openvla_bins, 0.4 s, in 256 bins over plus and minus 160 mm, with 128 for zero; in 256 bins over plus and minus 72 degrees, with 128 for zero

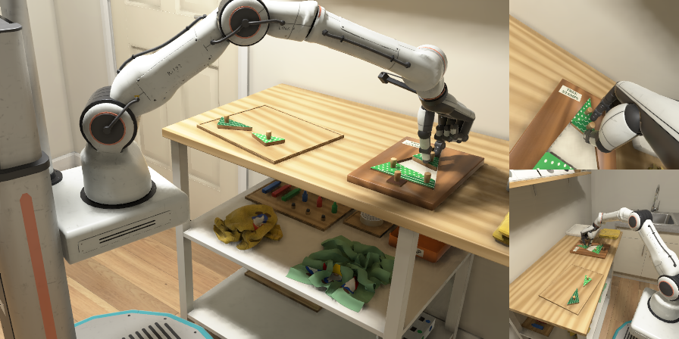R 456 -43 1445, 0 89 46, 75 -30 58, 12, tips 21 42 177, 22 89 179, 9 62 95, -15 58 87, -31 57 77. Camera 639, 1 -90 -44

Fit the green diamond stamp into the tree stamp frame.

127 118 123 128 127 128 19 128 128 128 128 128 128 128 128 129 128 127 131 127 129 132
